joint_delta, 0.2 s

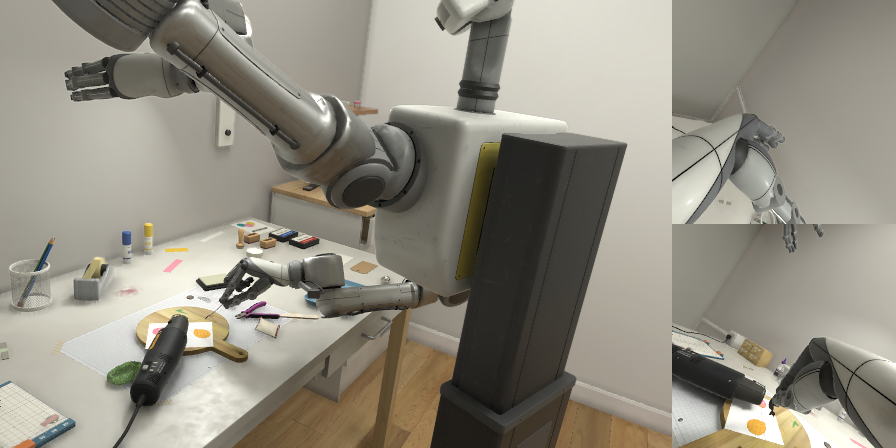R joints 21 14 -70 98 -35 -21 68, 456 212 101, 30 62 -72, 49 55 68, 0, tips 17 43 136, 18 56 136, 7 47 74, -11 45 66. L joints 33 120 -7 142 -126 88 2, 478 444 562, 97 2 -24, 5 -99 10, 104, tips 9 10 133, 25 -112 135, 7 -113 135, -11 -113 131. Torso joints 750. Camera -460 752 634, 70 -64 -30, -64 -76 11

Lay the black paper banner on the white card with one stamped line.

R593485519372582667509500t501508497i501493497m500500500r500500500 L501502498500500498501500
